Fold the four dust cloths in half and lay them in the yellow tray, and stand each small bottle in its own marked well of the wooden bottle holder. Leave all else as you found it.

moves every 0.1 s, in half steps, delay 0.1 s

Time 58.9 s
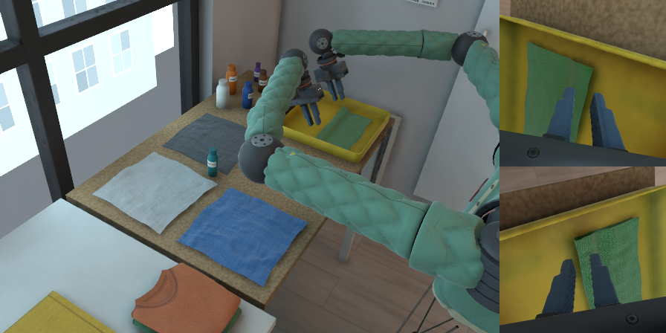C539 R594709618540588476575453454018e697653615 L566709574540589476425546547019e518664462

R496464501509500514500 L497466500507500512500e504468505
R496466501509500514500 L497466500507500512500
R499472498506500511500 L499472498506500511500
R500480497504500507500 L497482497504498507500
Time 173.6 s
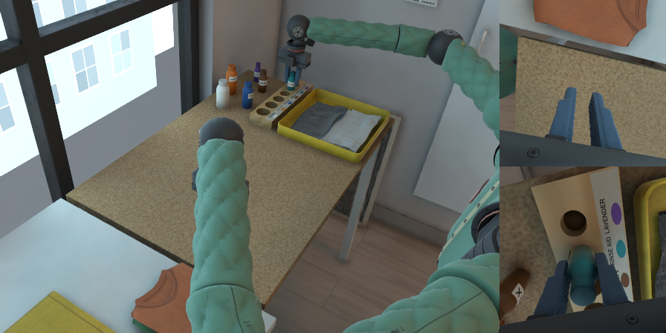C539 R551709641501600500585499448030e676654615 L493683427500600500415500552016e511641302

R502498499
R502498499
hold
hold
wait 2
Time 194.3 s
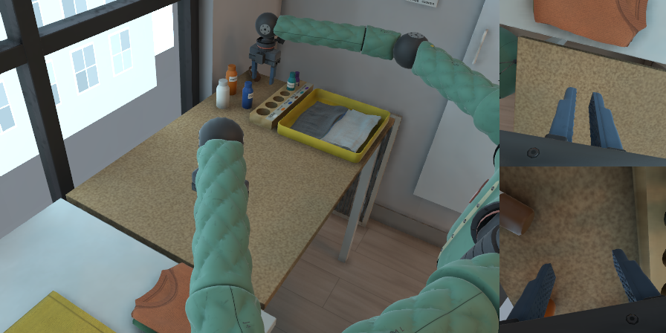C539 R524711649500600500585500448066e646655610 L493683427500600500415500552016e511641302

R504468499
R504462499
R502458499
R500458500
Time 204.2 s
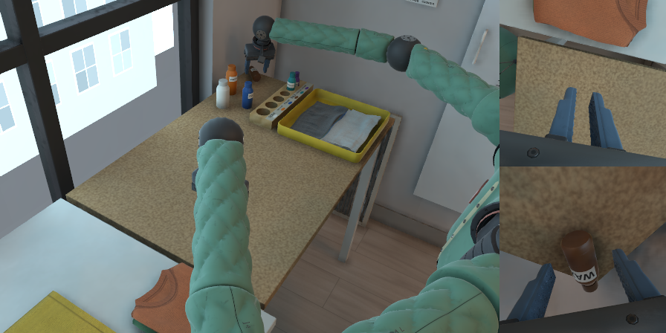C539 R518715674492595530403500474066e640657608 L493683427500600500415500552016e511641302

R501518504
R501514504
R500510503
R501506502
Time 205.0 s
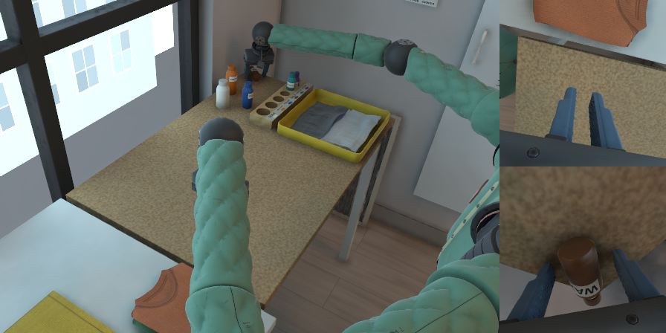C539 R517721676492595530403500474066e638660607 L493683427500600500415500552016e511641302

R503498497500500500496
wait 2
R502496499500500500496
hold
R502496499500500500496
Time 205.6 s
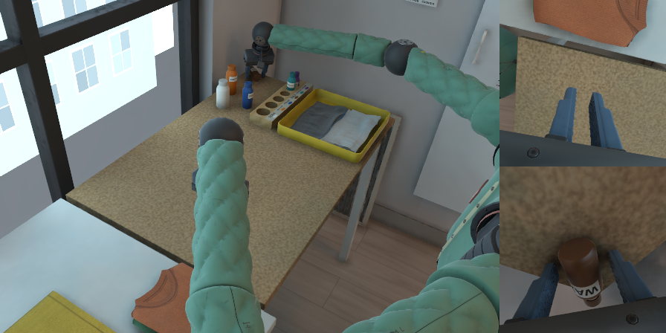C539 R518721676492595530403500474058e638661607 L493683427500600500415500552016e511641302

hold
R502496499500500500496
hold
R502498499500500500496
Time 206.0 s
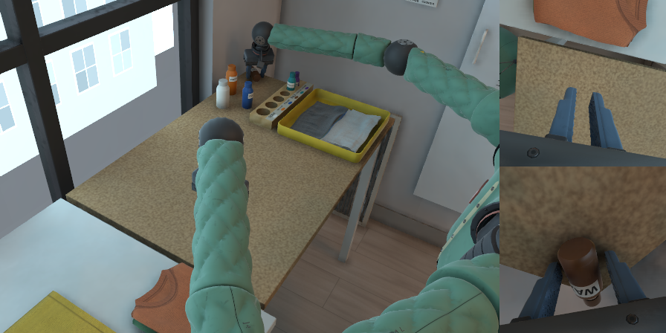C539 R517721676492595530403500474050e638660607 L493683427500600500415500552016e511641302

hold
R503496500500500500496
hold
R503496497500500500496
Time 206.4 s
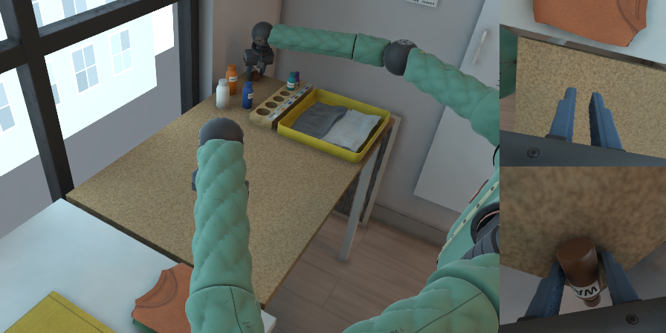C539 R517721676492595530403500474042e638660607 L493683427500600500415500552016e511641302

hold
R502498499500500500496
hold
R502498499500500500496
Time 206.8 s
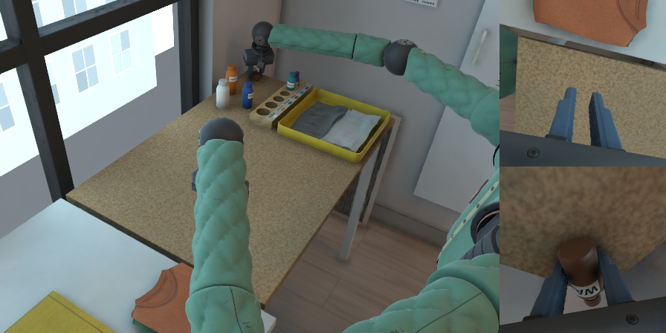C539 R518721676492595530403500474035e638660607 L493683427500600500415500552016e511641302

hold
hold
hold
hold
hold
R502498499500500500506
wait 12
R504494499
R503488497
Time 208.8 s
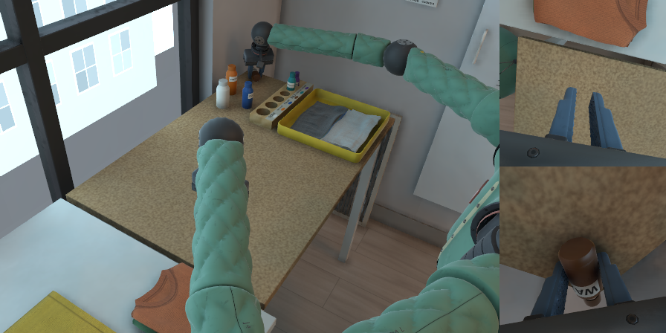C539 R517721675493595530403501474033e637660607 L493683427500600500415500552016e511641302

R503478495
R504468492
R505460491
R505454488e491484495
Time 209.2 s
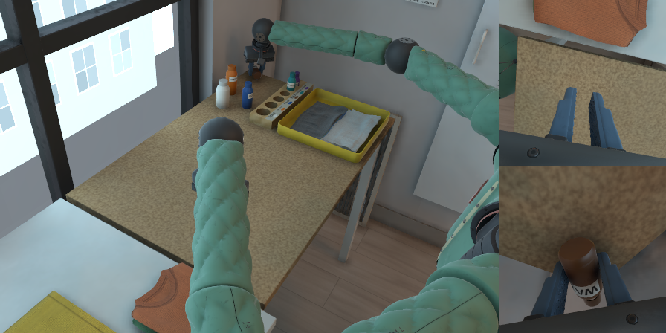C539 R518717674493595530403500474033e639659607 L493683427500600500415500552016e511641302

R507448486e492478496
R507444486
R506442485
R506442485
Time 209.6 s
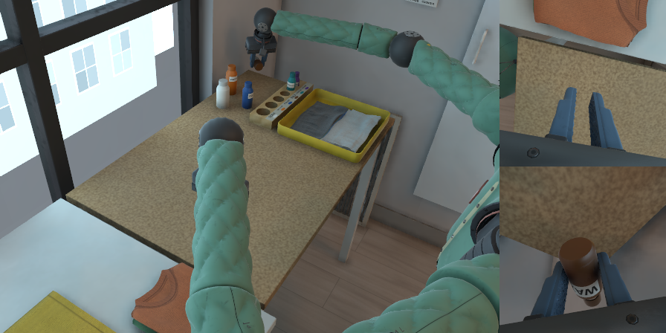C539 R519706671492595530403500474033e641654608 L493683427500600500415500552016e511641302

R506442485
R506444485
R506446485
R506446482e488480495
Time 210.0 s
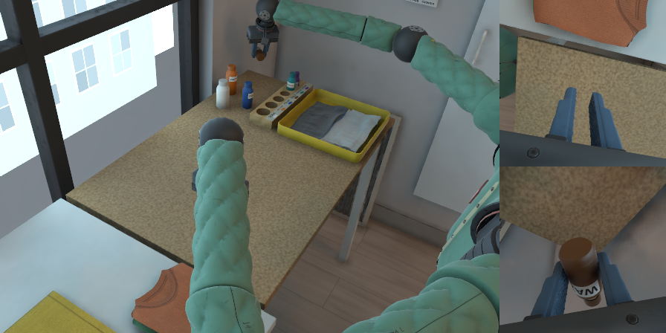C539 R520694668493595530403500474033e643649609 L493683427500600500415500552016e511641302

R506454476e493484495
R507462471e492488496
R505474462500502500500
R504482455500504500500
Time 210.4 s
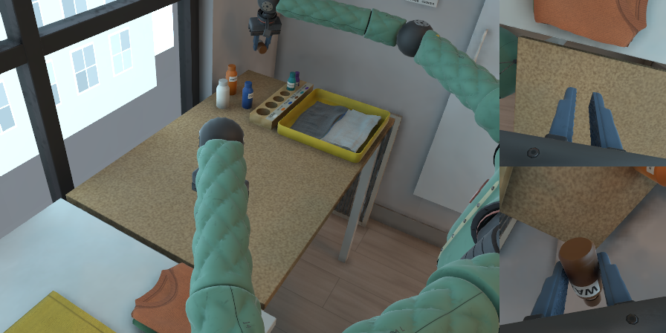C539 R521685663493595530403500475033e646645609 L493683427500600500415500552016e511641302

R503490448498504501500
R504494445498504501500
R504496445500504500500
R504496445500504500500e493502498
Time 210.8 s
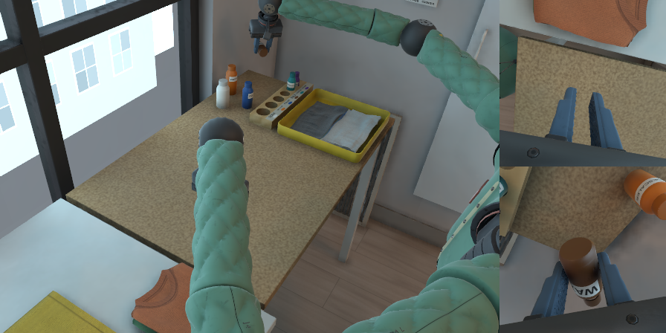C539 R521684652493595530403500478033e649644610 L493683427500600500415500552016e511641302

R504498442e493498498
R505498444500504500500
R504496442
R502496443500504500500
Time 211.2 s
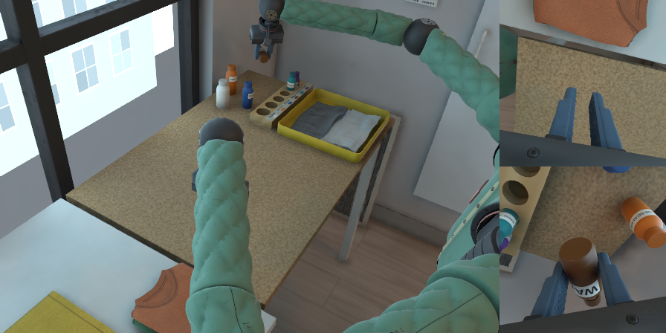C539 R521684639494595531402500480033e651643611 L493683427500600500415500552016e511641302

R502498443498504501500
R504496442497504500500
R505496444499504498500
R504498445500504500500e483500496
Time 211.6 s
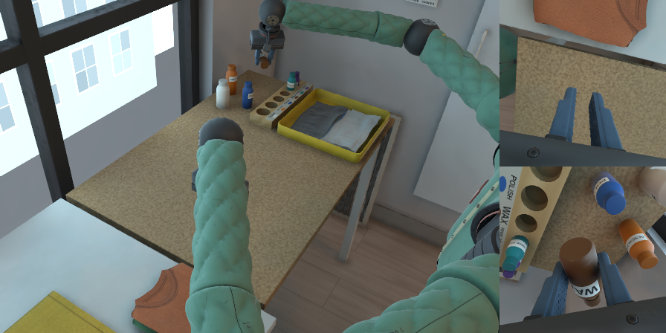C539 R522684627495595530401500483033e651644611 L493683427500600500415500552016e511641302

R502498443500504500500e482496494
R504496442500504500500
R504496442500504500500
R504496445500504500500
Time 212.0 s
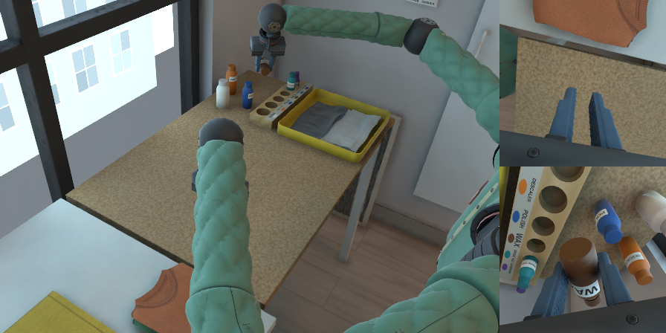C539 R522684614496595531401500486033e650643610 L493683427500600500415500552016e511641302

R504498445500504500500
R504498445498504501500
R505498446498504501500
R505498444500504500500e476500494
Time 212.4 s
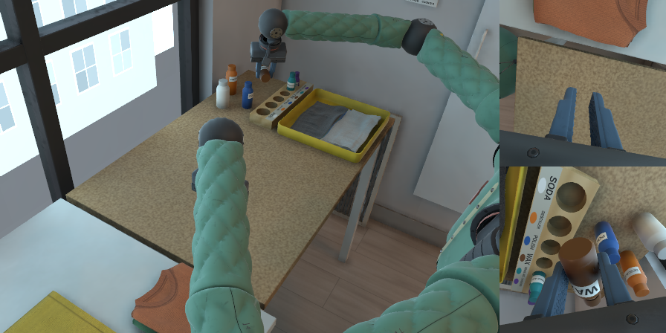C539 R522684602496595531401499489033e649643610 L493683427500600500415500552016e511641303

R505496444500504500500e472496492
R504496445500504500500
R504498442499504498500
R504496445499504498500
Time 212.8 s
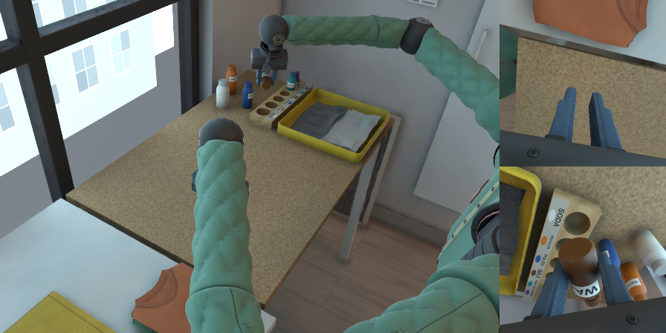C539 R523684589497595531400500492033e646643609 L493683427500600500415500552016e511641302

R505498446500504500500
R504498445498504501500
R505496444498504501500e470496489
R504496445500504500500
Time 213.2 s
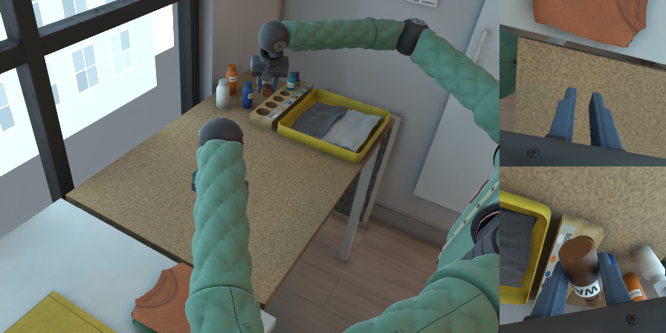C539 R523684577498595531400500495033e642643608 L493683427500600500415500552016e511641302

R505496444500504500500
R504498445500504500500
R504498445500504500500
R505498446500504500500e470484486
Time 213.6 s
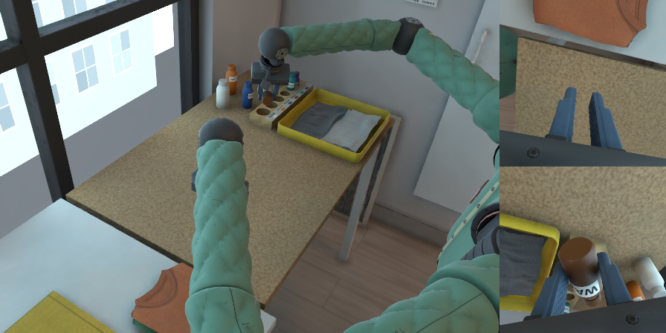C539 R523684565499595531400500498033e637642606 L493683427500600500415500552016e511641303

R503500448e474464485
R503502448498504501500e472478485
R503512456
R499522464500502500500
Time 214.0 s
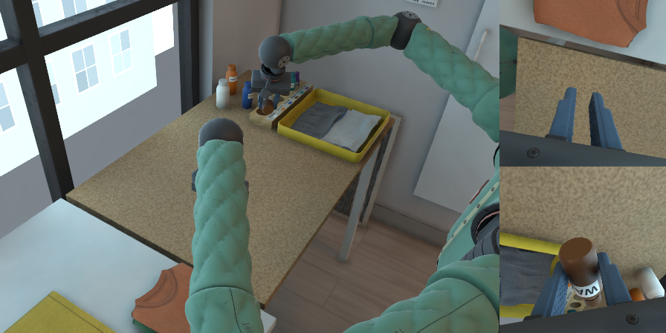C539 R524685553500595531400499501033e632636603 L493683427500600500415500552016e511641303

R495532473
R495540478
R495546481
R493548482
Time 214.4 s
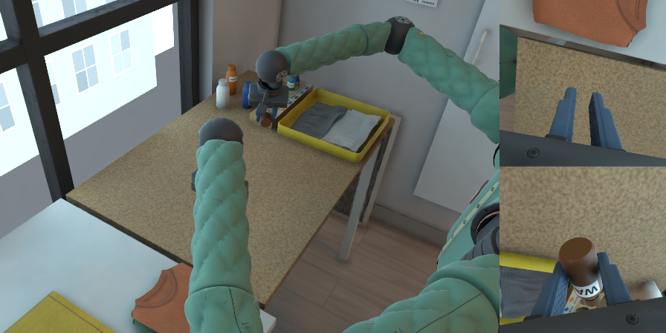C539 R522693547500595531400500502033e627640601 L493683427500600500415500552016e511641303

R493550482e477526491
R493548485e475524489
R493550485e475528489
R492550484
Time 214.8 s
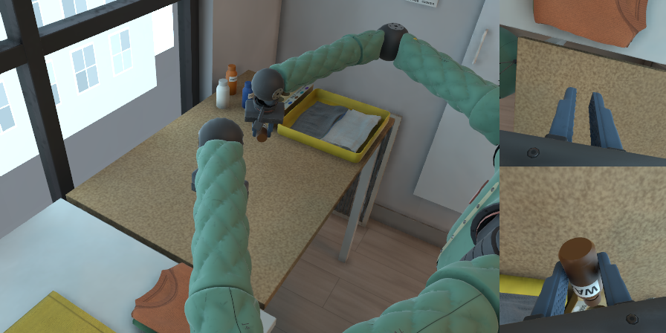C539 R520704544500595531400500502033e623645600 L493683427500600500415500552016e511641303

R493546485
R494540487
R497532490
R498524491
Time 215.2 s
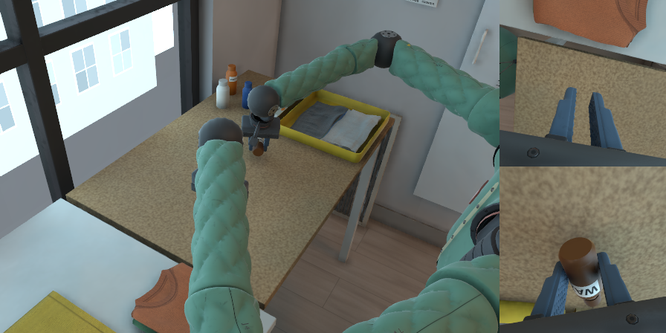C539 R518715540500595531400500502033e620651598 L493683427500600500415500552016e511641303

R498516494
R500508497
R502502499
hold
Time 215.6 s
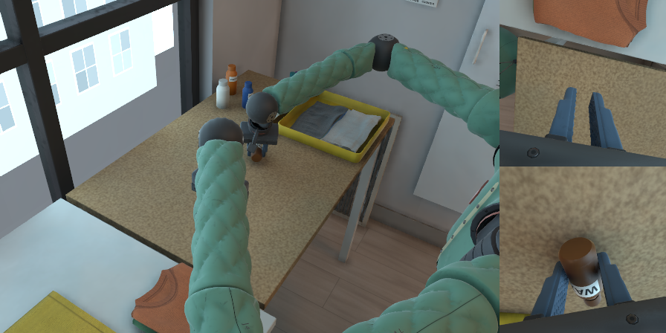C539 R517719539500595531400499502033e618653597 L493683427500600500415500552016e511641303

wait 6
R503496503
hold
R503498500
hold
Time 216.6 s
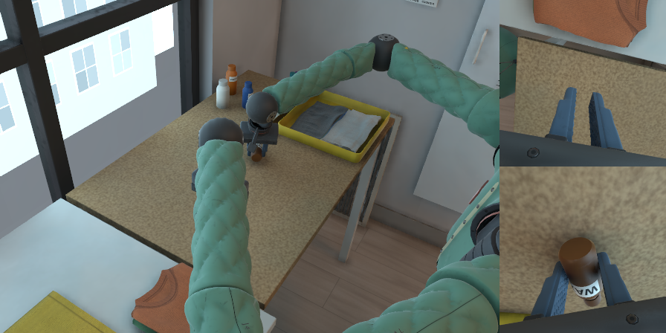C539 R517719540500595531400499502033e618653598 L493683427500600500415500552016e511641303

hold
R503500500
R503502500
R503504500
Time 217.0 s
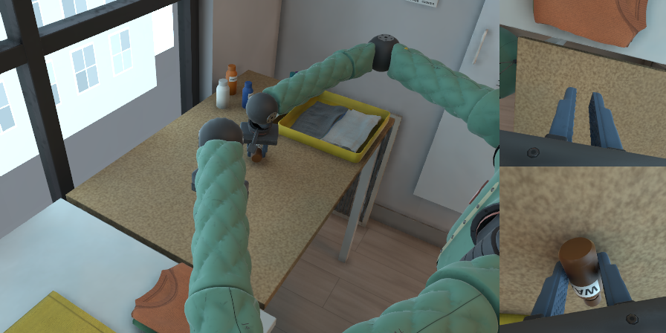C539 R517719539500595531400499502033e618653597 L493683427500600500415500552016e511641303

R501504502
R501504502
R503502500
hold
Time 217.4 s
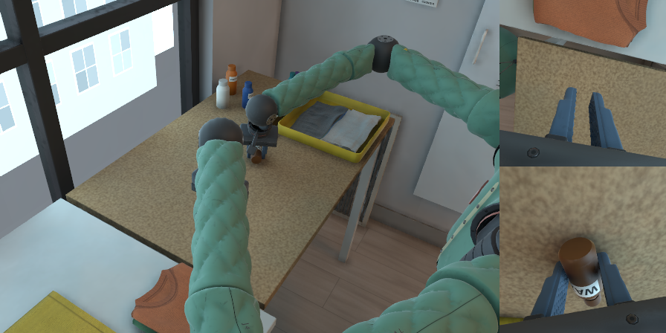C539 R517721540500595531400500502033e618654597 L493683427500600500415500552016e511641303

R503500500
hold
Re491502495
R503498500
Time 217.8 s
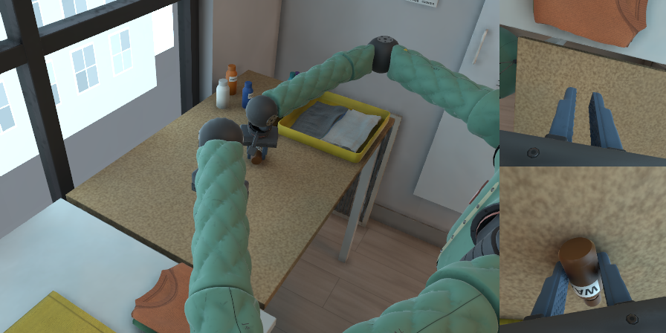C539 R517721540500595531400500502033e618655597 L493683427500600500415500552016e511641303

hold
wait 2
R502498499500500500516
hold
hold
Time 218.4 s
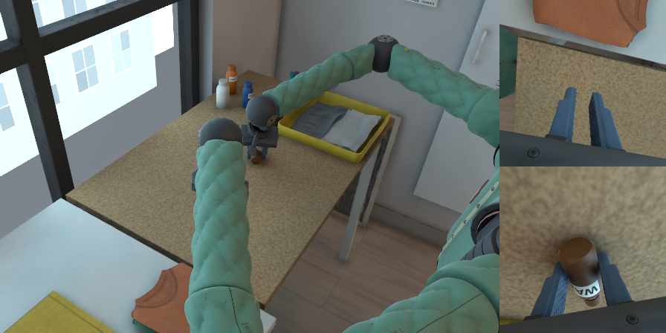C539 R517721539500595531400499502033e618654597 L493683427500600500415500552016e511641303

hold
hold
hold
hold
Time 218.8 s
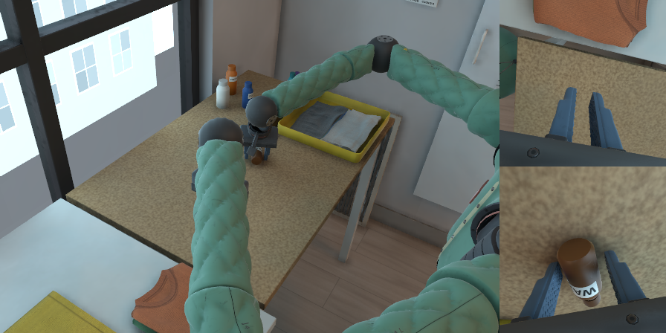C539 R517721539500595531400500502049e618654597 L493683427500600500415500552016e511641303

hold
hold
hold
hold
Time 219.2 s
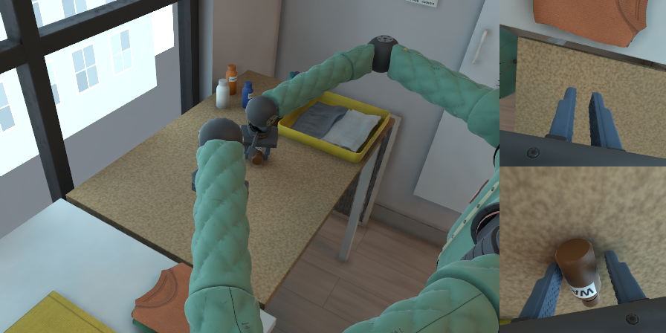C539 R517721539500595531400500502049e618654597 L493683427500600500415500552016e511641303

hold
R501498502497500500500
R503496503496500501500
R504496502493500501500
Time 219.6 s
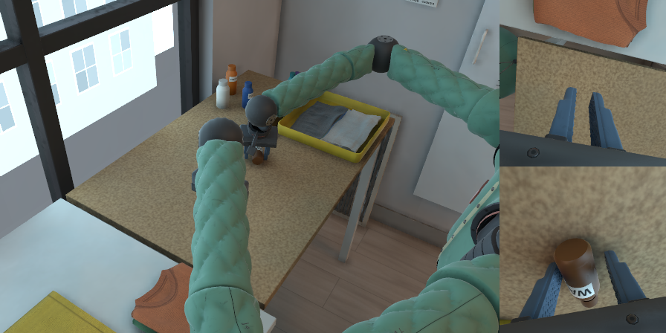C539 R517721540500595530400500502049e618654597 L493683427500600500415500552016e511641303

R503496500490500500500
R503494500487500500500
R504494502482500500500
R503494503479500499500
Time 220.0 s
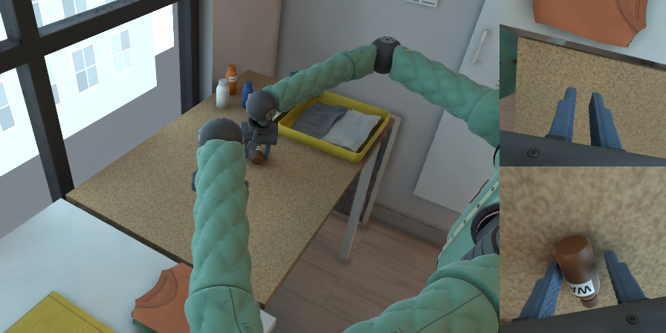C539 R517721540500598522400500502049e621656599 L493683427500600500415500552016e511641303

R503492503479500499500
R501492502477500501500
R503494503478500502500e512518505
R503494503477500501500
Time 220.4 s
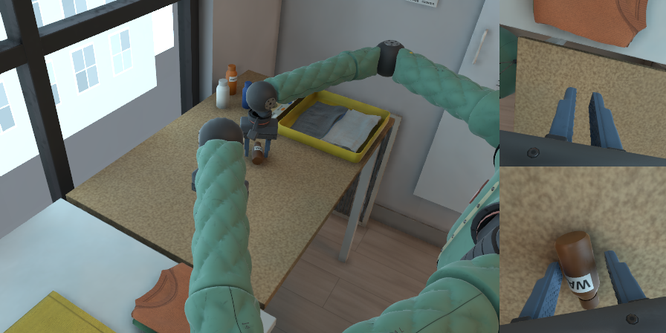C539 R517720540500600505400500502049e625660601 L493683427500600500415500552016e511641303

R503496503477498501500
R503498503477500501500
R503498503479500499500
R501496502477500501500
